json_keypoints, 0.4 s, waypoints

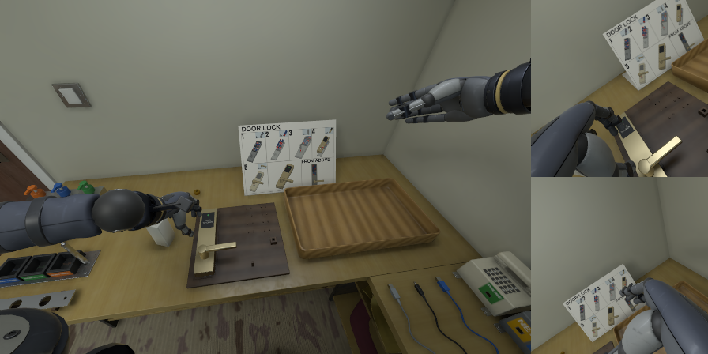R 583 -125 1298, 13 84 -52, 95 -26 -19, 96, tips 15 -12 123, 21 106 124, 4 106 125, -13 107 122, -28 104 102. L 400 297 1010, 7 -18 -98, -97 -26 -2, 45, tips 15 -17 125, 23 -77 126, 7 -77 125, -9 -40 66, -22 -39 59. Camera 131 22 1472, 72 19 -67, 26 -97 0
{"right": {"points": [567.0, -226.1, 1361.4, 527.6, -110.0, 1309.2, 637.5, -140.4, 1287.7], "thumb": [14.9, -12.0, 123.1], "index": [21.1, 105.6, 124.2], "middle": [3.9, 106.3, 125.3], "ring": [-12.6, 106.7, 121.6], "little": [-28.1, 104.3, 102.2]}, "left": {"points": [391.8, 318.4, 1128.0, 369.1, 288.3, 1009.6, 431.8, 305.2, 1011.1], "thumb": [15.0, -17.0, 124.7], "index": [23.5, -76.8, 125.6], "middle": [6.6, -77.2, 125.0], "ring": [-9.5, -40.3, 65.8], "little": [-21.6, -39.1, 59.2]}}

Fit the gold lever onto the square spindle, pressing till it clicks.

{"done": true}
